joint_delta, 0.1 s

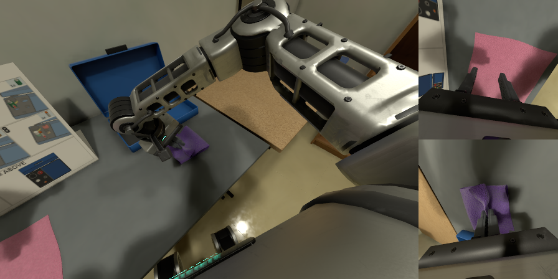R joints 98 4 -116 91 -94 90 66, 429 -60 812, 17 -45 -88, -31 82 -48, 3. L joints 90 95 -90 131 90 -89 -34, 289 365 872, 0 0 -100, -94 -33 0, 48. Torso joints 330. Base. Head -23 50. Camera 111 -30 1199, 59 -25 -77, -39 -92 0

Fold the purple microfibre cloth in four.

R489525521511504465492515 L500500500500500500500500
